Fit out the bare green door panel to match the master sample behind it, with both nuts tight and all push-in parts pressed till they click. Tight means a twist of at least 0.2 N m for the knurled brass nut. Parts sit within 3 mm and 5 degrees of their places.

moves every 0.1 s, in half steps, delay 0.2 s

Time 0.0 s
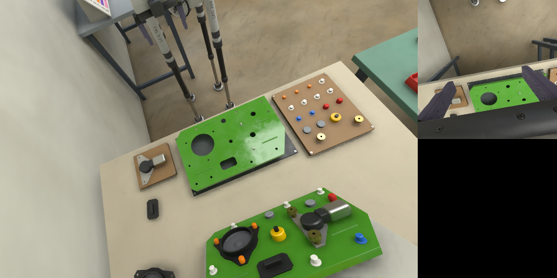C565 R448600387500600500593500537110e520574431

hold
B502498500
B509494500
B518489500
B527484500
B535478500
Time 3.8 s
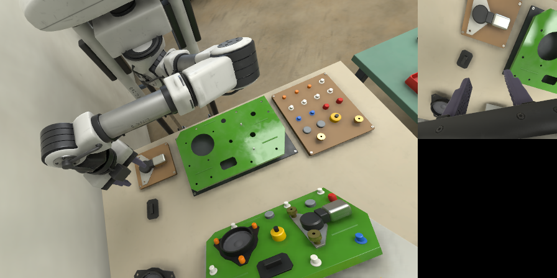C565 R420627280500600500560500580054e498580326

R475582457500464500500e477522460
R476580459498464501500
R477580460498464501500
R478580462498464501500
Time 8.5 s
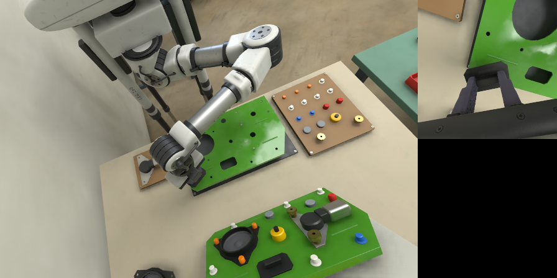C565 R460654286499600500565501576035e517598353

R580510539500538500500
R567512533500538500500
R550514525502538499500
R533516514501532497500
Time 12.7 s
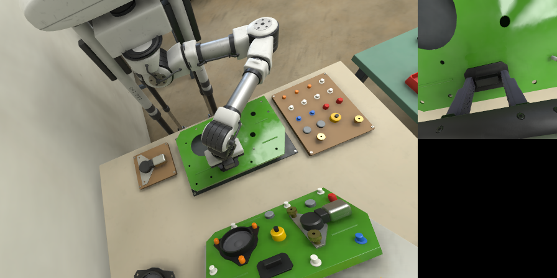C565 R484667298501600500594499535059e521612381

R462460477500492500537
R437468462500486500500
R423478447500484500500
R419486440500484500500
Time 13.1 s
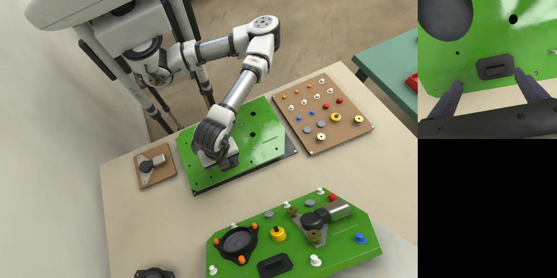C565 R477659293500600500592500540094e520607372

R418492436500484500500
R421494432500484500500
R425496427498484501500
R428498425498484501500
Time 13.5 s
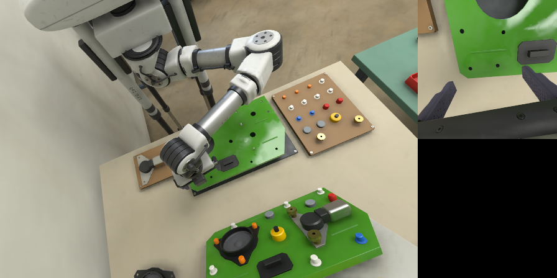C565 R459657280501600501586499551110e516602349

R432498420500484500500
R435498418500484500500
R440500415498484501500
R444502410498484501500
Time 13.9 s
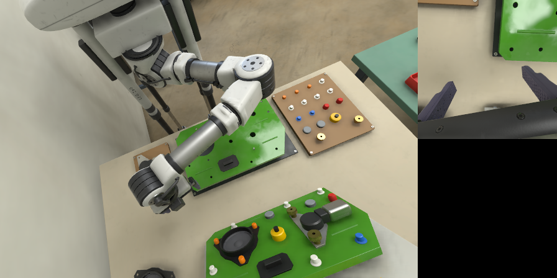C565 R445656265500600501580499560110e509600332

R449504407498484501500
R454504406498484501500
R460506404497484499500
R464506400497484499500
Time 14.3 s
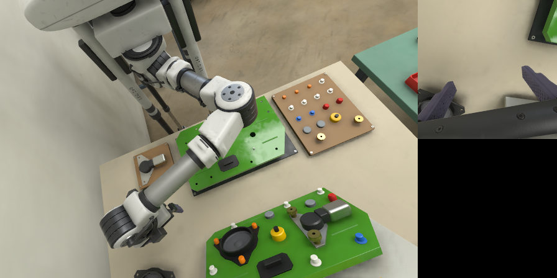C565 R432657243500600501571500571110e493600310

R468508399498484501500
R474510398498484501500
R480512399499486498500
R484514405499486498500
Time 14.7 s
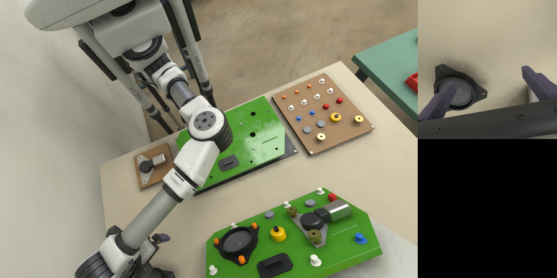C565 R424658222500600501561500579110e476603296

R489516419497484499500
R496516438497484499500
R500514460497488499500
R502514477498492501500
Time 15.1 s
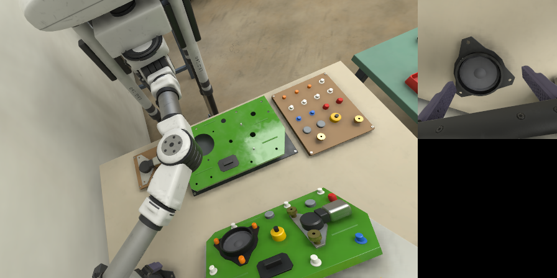C565 R421661205500600501552499585110e457606287

hold
hold
R503500501499500498500
hold
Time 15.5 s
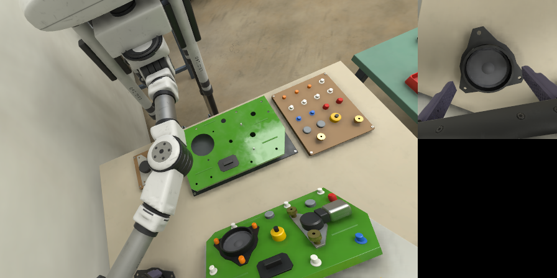C565 R421663202500600500549500587110e454608286

hold
R497524502
R494544506
R498540504
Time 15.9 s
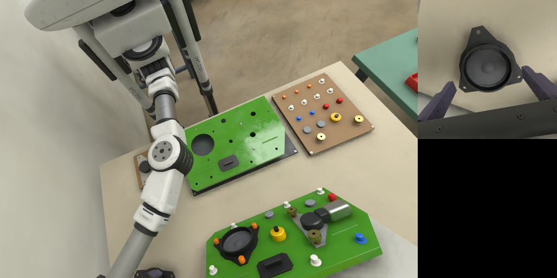C565 R421663202500600500549500587110e454607286

R500524500500498500460
R500512500500500500460
R500506500500500500460
hold
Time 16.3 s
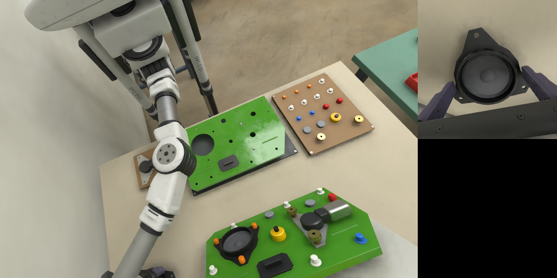C565 R421671202500600500548500588110e455611286

R500500500500500500460
R500500500500500500490
R500500500500500500490
R500500500500500500490
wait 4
R498482501
R499462506
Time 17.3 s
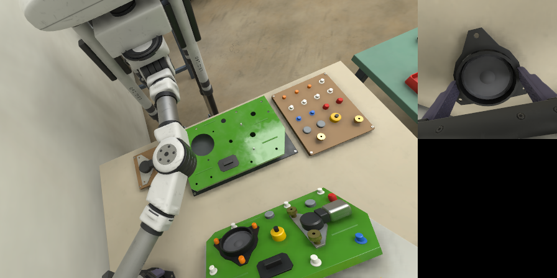C565 R421672202500600500548500588096e455611286

R500438522500494500500
R498426542500488500500
R495428563500486500500
R493438581501486502500
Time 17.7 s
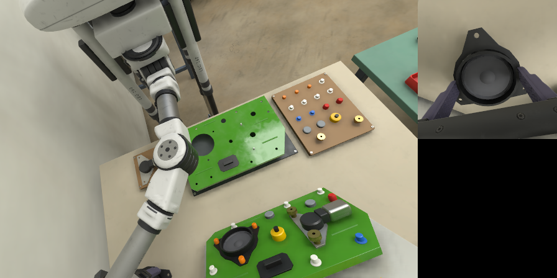C565 R420661207500600500544500590096e460605288

R494450594501488502500
R495460599500488500500
R494468601503486501500
R492476603503486501500
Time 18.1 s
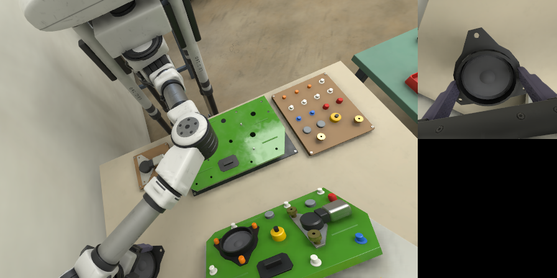C565 R419650226500600499536501593096e475597297

R492484603503486501500
R492492598500486500500
R494500583500486500500
R495506565503486501500
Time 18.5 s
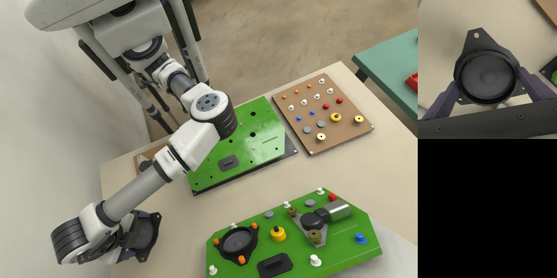C565 R418647247500600499525501597096e486592306

R497512543503488501500
R498514523500492500500
R499508510500496500500
hold
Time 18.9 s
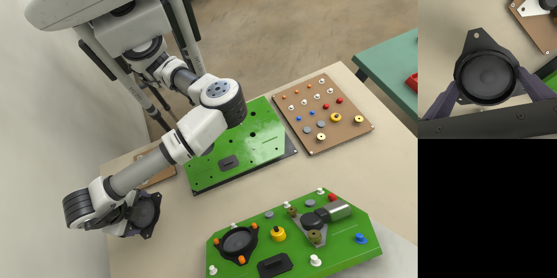C565 R417649256500600500518500598096e490591310

hold
hold
B498503500
B495508500
B491514500
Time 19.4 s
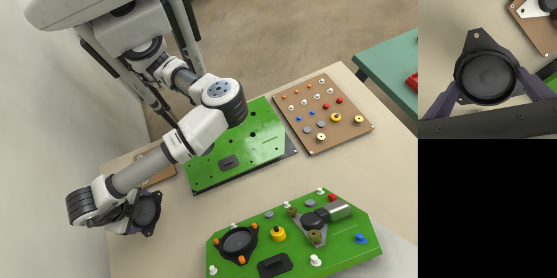C565 R417650257500600500517500599096e490592310

B487520500
B483526500
B481530500
B478533500
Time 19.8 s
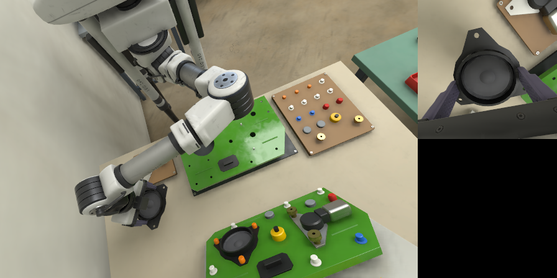C565 R423650265500600500517500599096e496592318

B476536500
B474539500
B474541501
B473542501
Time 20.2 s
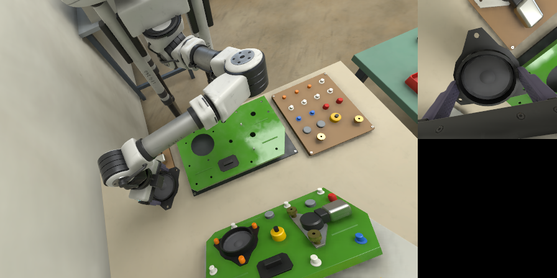C565 R434650281500600500517500599096e507592334

B473542500
B474541500
B475539500
B476536500
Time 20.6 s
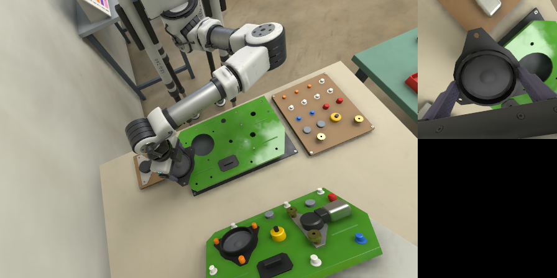C565 R445650296500600500517500599096e517592347

B479532500
B481528500
B484524500
B488520500
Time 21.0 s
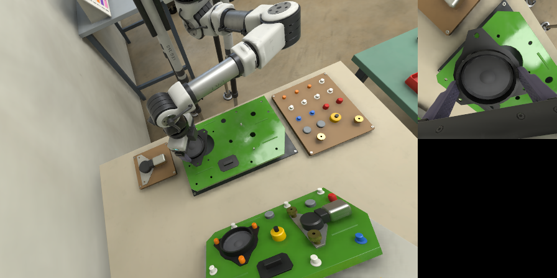C565 R456649311500600500517500599096e528592362

B492514500
B495508500
hold
hold
